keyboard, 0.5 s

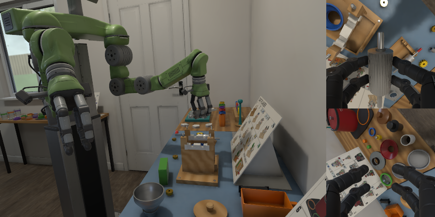R -183 141 386, 31 81 -50, -42 59 69, 38, tips 18 -27 147, 18 27 146, -18 27 146, -18 -27 146. L 166 243 948, 6 99 13, -32 -11 94, 32, tips 19 23 145, 18 -25 145, -18 -25 146, -18 24 145. Base. Camera 466, -2 21 98, 100 8 0

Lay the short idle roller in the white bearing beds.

L> a16 f7 s102 k6 q40 l1 x15
